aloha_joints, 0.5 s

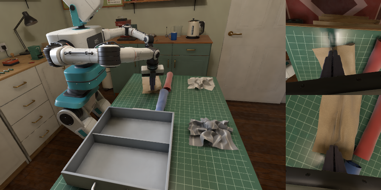R joints 95 19 -104 85 -74 65 -39, 474 8 30, -6 27 -96, 98 20 0, 2. L joints 93 65 -101 111 98 -69 -38, 428 241 31, 3 -28 -96, 99 14 -1, 2. Torso joints 295. Base. Camera 589 -904 508, -17 85 -50, 98 17 -5
[1.623, 1.131, -1.766, 1.941, 1.716, -1.202, -0.661, 0.02, 1.656, 0.325, -1.821, 1.492, -1.289, 1.129, -0.686, 0.01, 0.295, 0.000, 0.000, 0.000]

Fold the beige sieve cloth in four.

[1.618, 1.122, -1.766, 1.925, 1.716, -1.202, -0.668, 0.03, 1.651, 0.319, -1.820, 1.473, -1.286, 1.134, -0.699, 0.03, 0.295, 0.000, 0.000, 0.000]
